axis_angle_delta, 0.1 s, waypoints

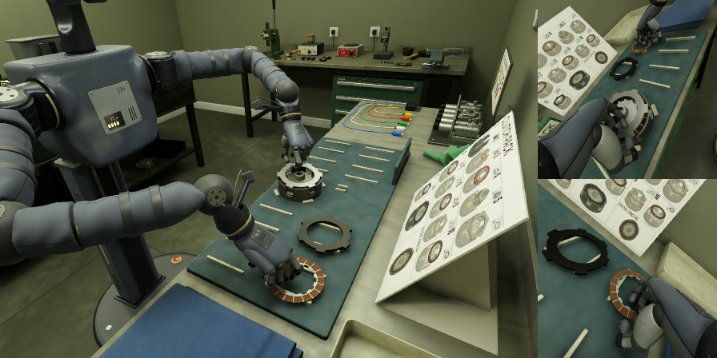R 641 -139 18, -7 9 -99, 100 5 -6, 20, tips 17 23 107, 17 71 107, 6 44 74, -10 40 66, -22 39 60. L 525 215 65, -15 -6 -99, -80 60 8, 8, tips 18 -30 107, 18 -61 110, 6 -45 63, -10 -43 56, -22 -42 51. Base. Camera 856 -522 513, -41 75 -52, 89 45 -6

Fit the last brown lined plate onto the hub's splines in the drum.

right position: 0.1 0.0 -0.4; rotation: 0.61 -0.05 0.79 0.1; gripper: 2.1; thumb: 0.0 0.1 0.1; index: 0.0 0.0 0.1; middle: 0.0 0.0 -0.1; ring: 0.0 0.0 0.0; little: 0.0 0.0 0.0
left position: 0.0 0.0 -0.3; rotation: 0.55 0.84 0.02 0.2; gripper: 0.0; thumb: -0.1 -0.5 -0.3; index: 0.2 1.2 -0.7; middle: 0.0 0.0 0.1; ring: 0.0 0.0 0.0; little: 0.1 0.1 0.1
base: 0.0 0.0 0.0
